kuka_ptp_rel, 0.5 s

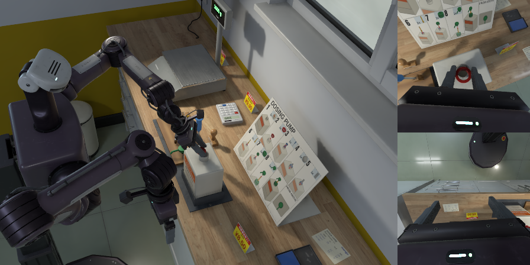R joints 31 143 -1 133 -80 58 122, 265 -357 1288, 0 0 -100, 0 100 0, 110. L joints 102 25 -95 105 -65 -17 -39, 541 -29 1138, 51 -27 -82, -47 -88 0, 33. Torso joints 830. Base. Camera 71 -966 2248, 31 64 -70, 91 -41 3

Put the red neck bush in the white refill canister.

R: PTP_REL {A1 0.08, A2 0.03, A3 -0.03, A4 0.01, A5 -0.04, A6 0.04, A7 -0.07}
L: PTP_REL {A1 -0.45, A2 -0.71, A3 -1.72, A4 -1.34, A5 3.09, A6 -1.56, A7 -1.19}
L: GRIP(23.6)
